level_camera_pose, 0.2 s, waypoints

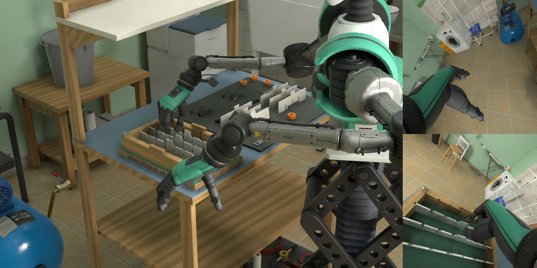R -114 916 1772, -5 100 -2, -78 -5 -63, 5, tips 15 32 125, 15 61 126, 7 44 74, -10 40 66, -21 39 59. L -44 764 1135, 0 100 0, 98 0 -22, 96, tips 15 12 123, 21 -106 124, 4 -106 125, -13 -107 122, -28 -104 102. Base. Camera 1833, -1 47 88, 100 3 0
R471729693495600498422495437005t500500500i500500500m500500500r500500500l500500500 L489691534500600500598500478096t500500500i500500500m500500500r500500500l500500500 B500500500

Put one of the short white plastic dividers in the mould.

R477727697495600498415495447005i500499500
